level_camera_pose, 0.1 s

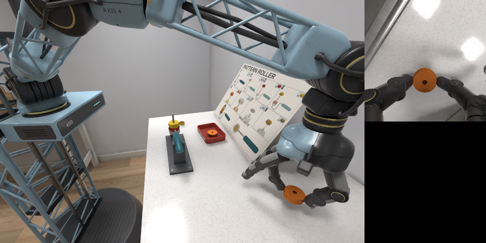R 249 338 264, 0 100 0, -70 0 72, 39, tips 0 -33 176, 30 105 171, 0 29 178, -30 107 171. Base. Camera 404, -3 47 88, 100 6 0
R562584316500600500430500572039t500500500i500500500m500500500r500500500 B500500500

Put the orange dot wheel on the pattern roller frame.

R562572317500600500430500571024t500512497i500492505m500482495r500495503
